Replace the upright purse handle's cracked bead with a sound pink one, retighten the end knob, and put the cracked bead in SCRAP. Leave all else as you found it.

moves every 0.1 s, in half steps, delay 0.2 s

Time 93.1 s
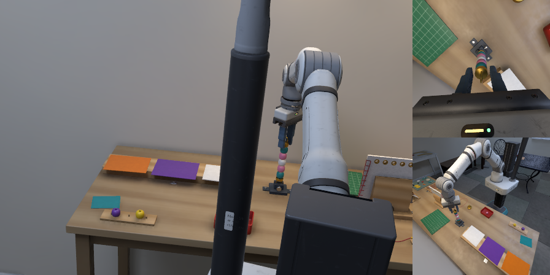C523 R572655602500600500459500409033e567569513

R500500500500382500500
R500500500500382500500
R500500500500384498500
R500498500500400498500
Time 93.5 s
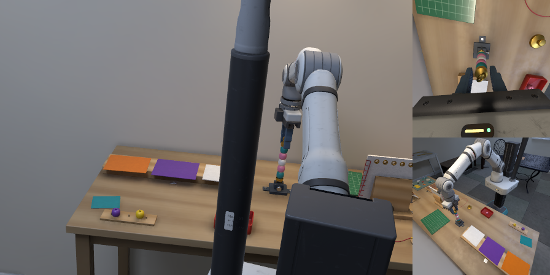C523 R572655601500600500529500404033e567569513

R500500500500422500500
R500498500500454500500
hold
hold
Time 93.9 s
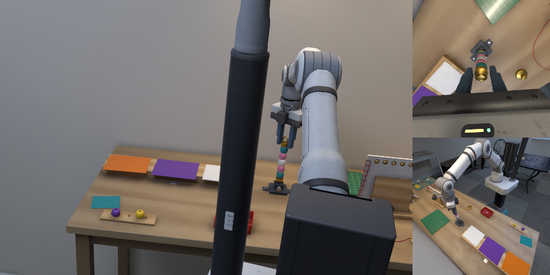C523 R572655602500600500575500434033e567569513

R500500498
hold
hold
R500500500500500500467
hold
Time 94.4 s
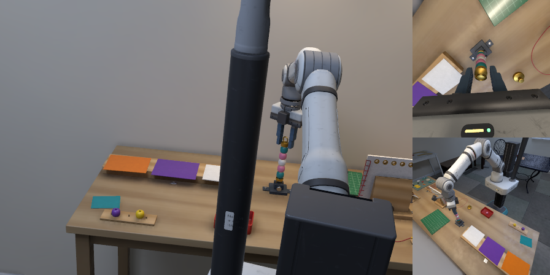C523 R572655601500600500576500435033e567568513

hold
hold
hold
hold
hold
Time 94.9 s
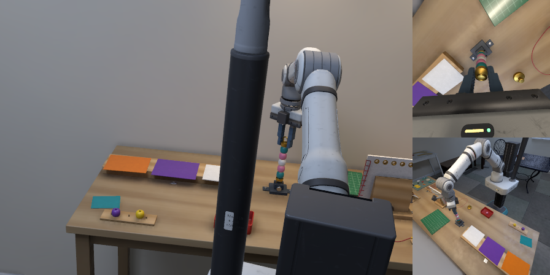C523 R572655602500600500576500435024e567569513

hold
R500498498
hold
R500498498500512500500
R500498498500534500500
R500498498500564500500
R500498498500592502500
R500498498500610502500
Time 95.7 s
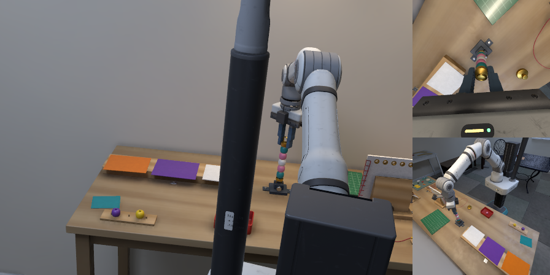C523 R572655602500600500560500420024e567569513

R500498498500618500500
R500498498500620500500
R500498498502618500500
R500498498502618500500
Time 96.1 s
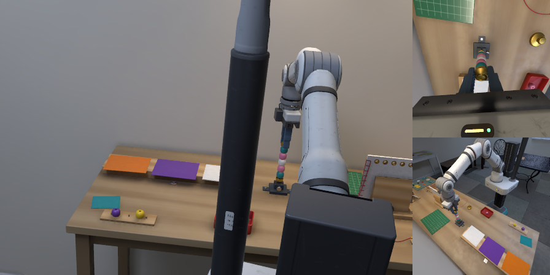C523 R572655601500600500485500401024e567569513

R500498500500618500500
R500498500500620502500
R500498500502618502500
R500498500502618502500
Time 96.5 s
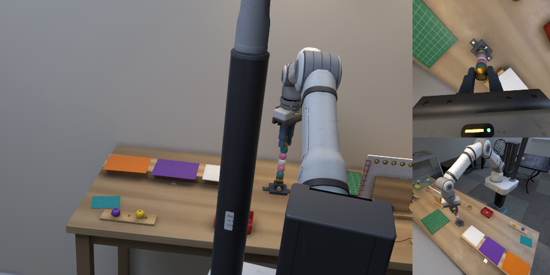C523 R572655601500600500417500444024e567569513

R500500500500618500500
R500500500500620500500
R500500500500620502500
R502500500500618502500
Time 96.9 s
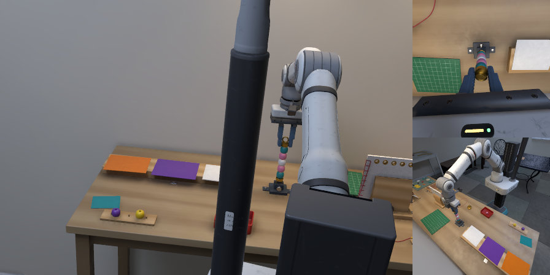C523 R572655601500600500403500523024e567569513

R502500500500618502500
R502500500502618500500
R502500500502618500500
R502500500502618500500
